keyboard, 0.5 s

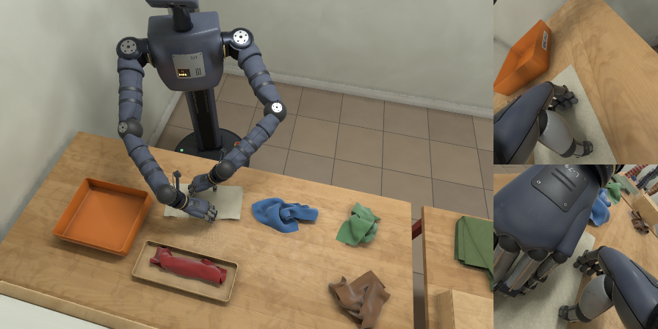R -199 1203 521, 0 100 0, 100 0 -4, 70, tips 15 4 124, 21 89 126, 4 90 125, -13 89 121, -28 91 108. L -198 1203 632, 0 100 0, 100 0 -4, 69, tips 15 -4 124, 21 -89 125, 4 -88 125, -12 -90 122, -27 -90 109. Base. Camera 1219, -1 85 53, 100 1 0

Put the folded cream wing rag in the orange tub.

R> f2 x10 thumb 0 5 -1 index 0 -3 -1 middle 0 -5 -1 ring 0 -5 0 little 0 -7 1 L> f2 x9 thumb 0 -4 0 index 0 5 0 middle 0 5 -1 ring 0 5 0 little 0 6 0
